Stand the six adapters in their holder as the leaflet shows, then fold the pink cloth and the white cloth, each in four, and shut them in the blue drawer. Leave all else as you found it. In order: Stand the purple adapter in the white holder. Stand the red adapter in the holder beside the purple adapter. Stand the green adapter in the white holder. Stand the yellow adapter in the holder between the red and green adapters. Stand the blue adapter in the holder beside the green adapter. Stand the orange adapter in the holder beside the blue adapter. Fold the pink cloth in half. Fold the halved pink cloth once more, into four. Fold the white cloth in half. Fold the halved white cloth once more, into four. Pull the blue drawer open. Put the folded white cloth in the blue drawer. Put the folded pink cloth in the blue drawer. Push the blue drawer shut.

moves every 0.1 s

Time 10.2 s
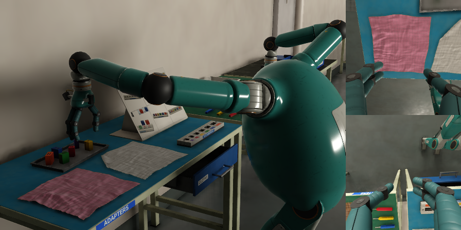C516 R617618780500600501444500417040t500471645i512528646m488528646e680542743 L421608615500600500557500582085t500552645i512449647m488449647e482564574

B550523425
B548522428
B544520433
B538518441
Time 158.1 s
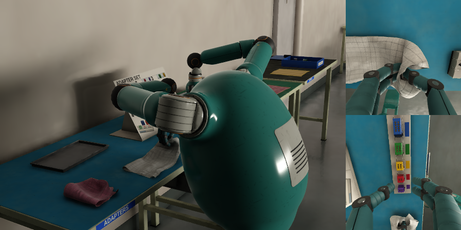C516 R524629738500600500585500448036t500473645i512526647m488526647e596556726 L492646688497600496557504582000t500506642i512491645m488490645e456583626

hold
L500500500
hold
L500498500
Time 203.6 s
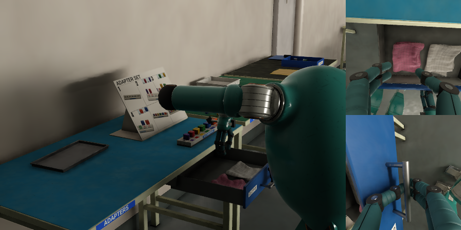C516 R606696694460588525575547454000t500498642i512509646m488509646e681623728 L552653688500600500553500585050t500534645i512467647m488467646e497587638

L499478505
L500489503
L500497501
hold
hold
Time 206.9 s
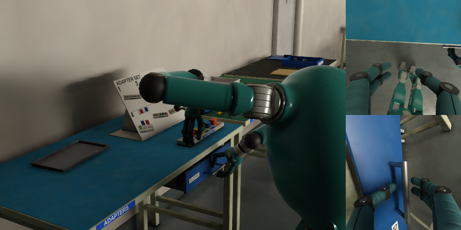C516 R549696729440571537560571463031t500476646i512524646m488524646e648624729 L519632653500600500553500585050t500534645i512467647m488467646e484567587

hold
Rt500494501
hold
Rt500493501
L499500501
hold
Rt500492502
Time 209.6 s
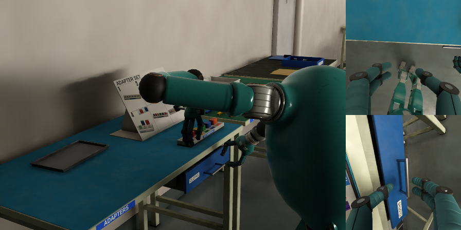C516 R561679721440571537560571463037t500471646i512526646m488526646e658616734 L518632653500600500553500585050t500534645i512467647m488467646e484567587

R512485493
R505493497t500501500
hold
R500500500
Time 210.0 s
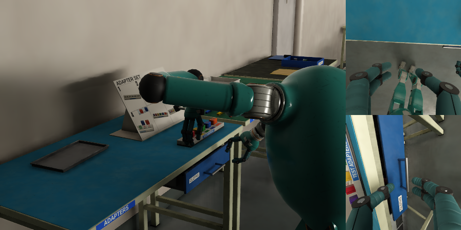C516 R564675719440571537560571463036t500473645i512526646m488526646e661614735 L518632653500600500553500585050t500534645i512467647m488467646e484567587

hold
hold
hold
R500500500
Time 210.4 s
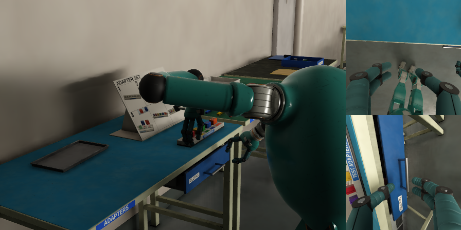C516 R564675719440571537560571463036t500473645i512526646m488526646e661614735 L518632653500600500553500585050t500534645i512467647m488467646e484567587

hold
hold
hold
hold
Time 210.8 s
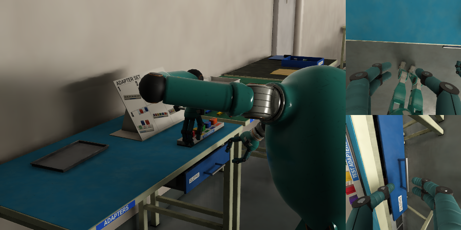C516 R564675719440571537560571463036t500473645i512526646m488526646e661614735 L518632653500600500553500585050t500534645i512467647m488467646e484567587

done
